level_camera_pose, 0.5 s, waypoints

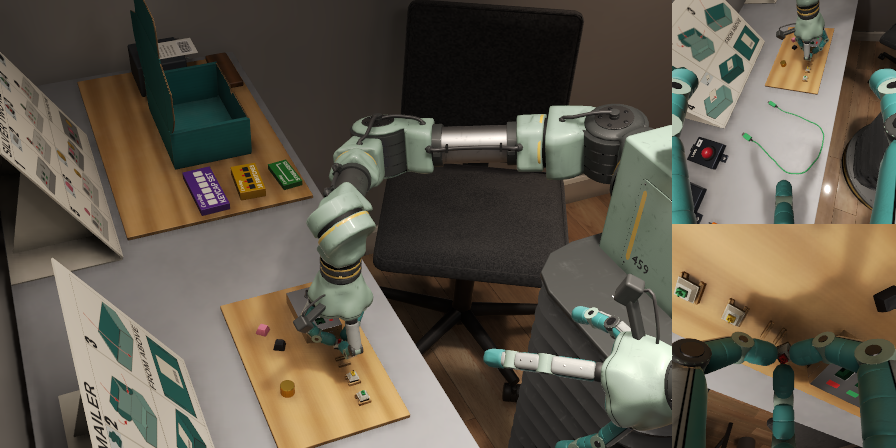R 11 1000 940, 0 100 0, -40 0 92, 12, tips 0 -15 133, 12 7 133, -12 7 133. L 226 696 612, -60 56 57, 55 -24 80, 142, tips 0 82 147, 71 -41 147, -71 -41 147. Base. Camera 1040, 0 63 78, 100 0 0
R503750485500600500460500592012t500500500i500500500m500500500 L556674403440556557555476580142t500500500i500500500m500500500 B500500500

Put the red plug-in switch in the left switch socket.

R500747489500600500544500590000t500501500i496498497m504498497 L556674403440556557555477580142
